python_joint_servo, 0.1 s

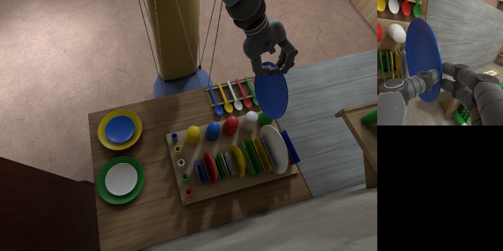R joints 102 34 -101 124 -47 -9 88, 679 90 401, 25 55 -80, -8 83 55, 0, tips 0 -11 176, 15 10 177, -15 11 177. Torso joints 852. Base. Camera 983 -314 927, -37 14 -92, 33 94 1
arm.servo_j([1.781, 0.601, -1.757, 2.160, -0.828, -0.155, 1.533])
arm.gripper.move(0.000)
arm.move_thumb(0.000, -0.011, 0.176)
arm.move_index(0.015, 0.010, 0.177)
arm.move_middle(-0.015, 0.011, 0.177)
torso.move(0.852)
base.move(0.000, 0.000, 0.000)

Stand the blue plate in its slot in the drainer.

arm.servo_j([1.758, 0.487, -1.752, 2.080, -0.818, -0.187, 1.557])
arm.move_thumb(0.000, 0.001, 0.170)
arm.move_index(0.015, 0.003, 0.175)
arm.move_middle(-0.015, 0.005, 0.174)
